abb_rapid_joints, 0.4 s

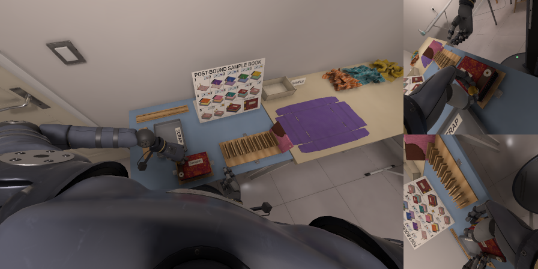R joints 6 41 -97 121 122 74 63, 263 -62 125, 82 57 3, 26 -33 -91, 16, tips 15 32 125, 24 62 125, 7 63 126, -9 40 66, -21 39 59. L joints 30 66 -82 122 67 -33 -40, 266 171 76, 0 0 -100, -5 100 0, 18, tips 16 -30 124, 24 -64 125, 6 -62 125, -10 -42 56, -22 -41 51. Torso joints 844. Base. Head 13 63. Camera 112 15 735, 44 11 -89, 23 -97 0
T_ROB_R: MoveAbsJ [6.2,41.5,-97.1,121.4,121.8,73.6,63.1], vmax, fine, tool0;
T_ROB_R: g_MoveTo 15.8;
T_ROB_R: Set_thumb [15.1,31.7,124.8];
T_ROB_R: Set_index [23.9,62.2,125.1];
T_ROB_R: Set_middle [6.6,62.7,125.6];
T_ROB_R: Set_ring [-9.4,40.2,65.8];
T_ROB_R: Set_little [-21.5,39.2,59.2];
T_ROB_L: MoveAbsJ [29.7,66.4,-81.5,122.0,66.9,-32.7,-39.7], vmax, fine, tool0;
T_ROB_L: g_MoveTo 17.7;
T_ROB_L: Set_thumb [16.3,-30.3,123.8];
T_ROB_L: Set_index [24.0,-63.6,125.2];
T_ROB_L: Set_middle [5.9,-62.4,125.2];
T_ROB_L: Set_ring [-9.9,-41.9,56.4];
T_ROB_L: Set_little [-21.8,-41.0,50.9];
Set_torso [844.4];
Set_base [0.0,0.0,0.0];
Set_head [13.4,63.0];

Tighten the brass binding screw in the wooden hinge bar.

T_ROB_R: MoveAbsJ [6.2,41.5,-97.1,121.4,121.7,73.5,63.1], vmax, fine, tool0;
T_ROB_R: g_MoveTo 15.7;
T_ROB_R: Set_thumb [15.0,31.7,124.8];
T_ROB_R: Set_index [23.9,61.8,125.1];
T_ROB_R: Set_middle [6.3,62.5,125.4];
T_ROB_R: Set_ring [-9.5,40.2,65.8];
T_ROB_R: Set_little [-21.3,39.1,58.9];
T_ROB_L: MoveAbsJ [42.8,55.2,-86.5,112.3,90.3,-61.3,-87.6], vmax, fine, tool0;
T_ROB_L: g_MoveTo 3.3;
T_ROB_L: Set_thumb [16.0,-39.7,121.0];
T_ROB_L: Set_index [23.3,-57.9,123.6];
T_ROB_L: Set_middle [5.9,-57.2,123.2];
T_ROB_L: Set_ring [-9.9,-42.9,55.4];
T_ROB_L: Set_little [-21.5,-41.5,50.4];
Set_base [0.1,0.0,0.0];
